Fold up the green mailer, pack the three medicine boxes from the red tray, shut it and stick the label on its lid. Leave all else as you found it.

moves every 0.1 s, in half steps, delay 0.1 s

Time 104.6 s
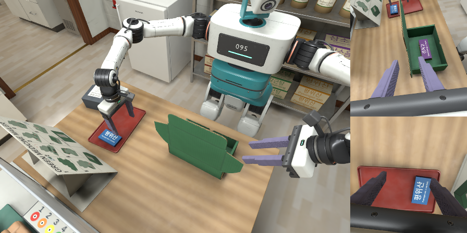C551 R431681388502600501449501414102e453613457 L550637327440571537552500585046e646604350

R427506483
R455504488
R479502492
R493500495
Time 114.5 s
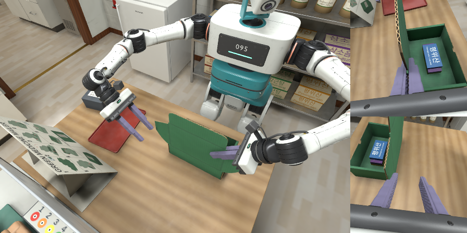C551 R470662361560571463448500415050e453621456 L528662340440571537552500585003e637612347

hold
hold
hold
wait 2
R508500510
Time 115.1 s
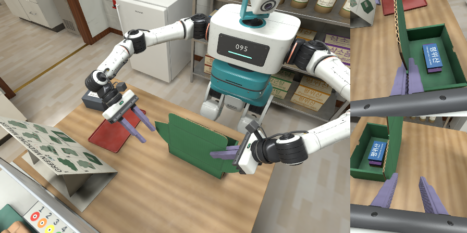C551 R471662360560571463447500415050e453621457 L528662340440571537552500585003e637612347

R517500521
R529500532e485498543
R542500537e483496545
R557500527e489498534
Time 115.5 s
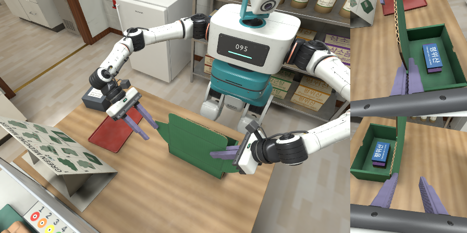C551 R474663364560571463447500415050e451621463 L528662340440571537552500585003e637612347

R564500513e495498518
R565500494
R560500476500498497487
R552500468
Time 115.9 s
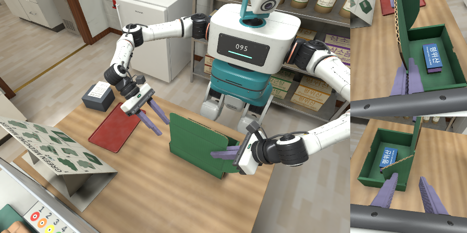C551 R488663367560571463448500415050e450621466 L528662340440571537553500585003e637612347

R542498464500500500468
R533498470
R522498479 L498498503500502500500
R512498489 L498498503
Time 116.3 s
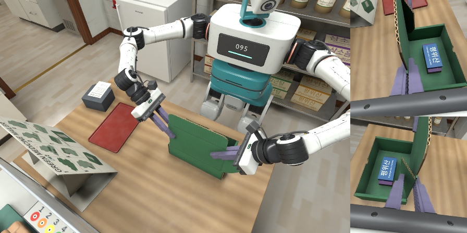C551 R497663361560571464448500415018e452621460 L528662340440571536551500586003e637612347

hold
hold
R498500499498500499482
L500500503
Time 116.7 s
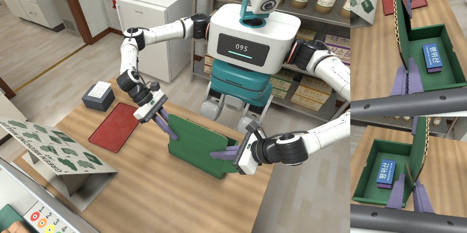C551 R498662360560571464448500415018e452621459 L528662340440571536552500586003e636612347

hold
hold
hold
hold
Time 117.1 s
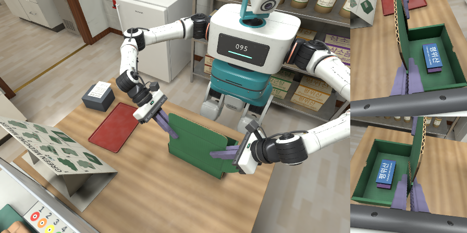C551 R498663360561571464449500414008e452621459 L528662340440571537552500585003e637612347

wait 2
L500500500500500500540
L500500500500500500540
L500498500501500498540
L500500500501500498540
L500500500500500500522
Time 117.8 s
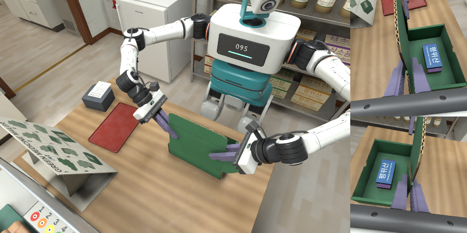C551 R497663360561571464448500414008e452621459 L528662340440571537552500585039e636611347

hold
hold
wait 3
L503500500
L508492496
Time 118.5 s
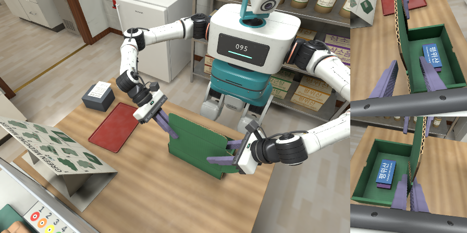C551 R497663360561571464448500414008e452621459 L528662340440571537552500585050e636612347

L517480490
L530464482
L542452475
L549442471
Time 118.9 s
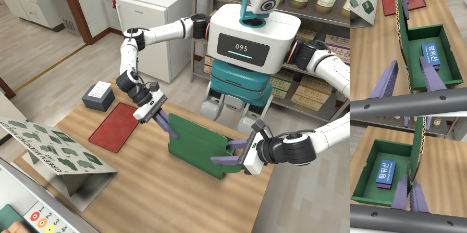C551 R497663360561571464448500414008e452621459 L533656337440571537552500585050e640609348

L553444466
L550464457
L545492446
L538524439
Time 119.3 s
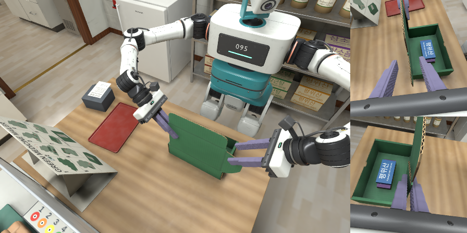C551 R498663360561571463448500414008e452621459 L544646328440571537552500585050e644608348

L529550435e479520492
L517560441e468522490
R500500500 L503556453e464520492
L479542485
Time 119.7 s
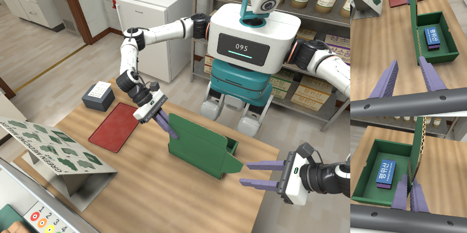C551 R498663360561571463448500414008e452621459 L550657315440571537553500585050e637613347

L459526513
L462514520
L472508515
L485506507
